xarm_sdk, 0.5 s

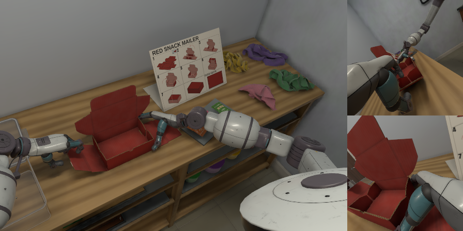R 787 -73 25, -7 81 -58, 100 9 0, 119, tips 21 -25 145, 30 139 147, 7 137 149. L 770 242 101, 1 -36 -93, -1 93 -36, 34, tips 24 -21 139, 23 -96 140, 9 -55 93. Base. Camera 115 306 1034, 52 -41 -75, -53 -84 10
right.set_servo_cartesian([787.0, -72.9, 24.9, -179.9, -54.7, 95.1])
right.set_gripper_position(850)
right.move_thumb(21.2, -24.8, 144.8)
right.move_index(30.0, 139.0, 147.2)
right.move_middle(6.7, 137.1, 148.9)
left.set_servo_cartesian([770.3, 241.7, 101.0, -159.0, 0.4, -179.0])
left.set_gripper_position(245)
left.move_thumb(23.8, -20.5, 139.0)
left.move_index(23.3, -95.8, 140.3)
left.move_middle(8.6, -54.6, 92.9)
base.move(0.0, 0.0, 0.0)

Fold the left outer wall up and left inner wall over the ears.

right.set_servo_cartesian([786.9, -72.8, 23.5, -179.1, -54.8, 94.4])
right.move_thumb(21.0, -16.9, 146.8)
right.move_index(29.8, 125.1, 151.9)
right.move_middle(4.7, 135.7, 149.2)
left.set_servo_cartesian([769.8, 244.9, 101.3, -159.8, 0.3, -179.0])
left.set_gripper_position(244)
left.move_thumb(22.9, -20.1, 139.5)
left.move_index(23.3, -96.3, 141.4)
left.move_middle(8.6, -54.2, 93.7)
base.move(-0.1, 0.0, 0.0)
